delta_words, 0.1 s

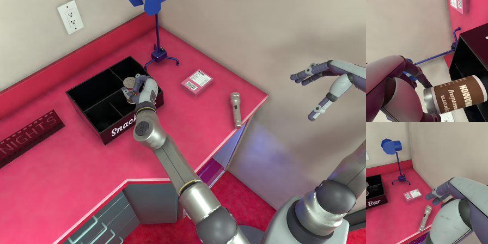R 326 474 395, -55 84 -4, -2 3 100, 106, tips 16 -12 136, 28 115 137, 6 116 138, -18 116 134. L -159 651 580, -73 23 64, -62 16 -77, 19, tips 16 -20 137, 25 -79 138, 6 -32 80, -11 -28 70. Camera 851, 3 84 55, 100 -3 0

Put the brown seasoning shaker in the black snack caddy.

L left 1 down 13 near 2 tipaway 1 cw 2 close 15t502485498i499516496m500501501r500500501
